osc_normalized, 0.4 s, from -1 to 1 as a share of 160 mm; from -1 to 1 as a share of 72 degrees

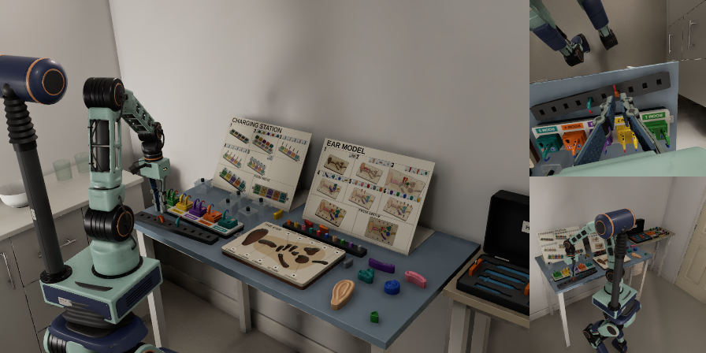R 385 100 79, 0 0 -100, 15 99 0, 13. Base. Camera -1003 -1048 935, 81 42 -40, 44 -90 -5

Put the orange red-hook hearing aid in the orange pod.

[0.007, -0.005, -0.057, 0.000, 0.000, 0.000, 0.74, 0.000, 0.000, 0.000]
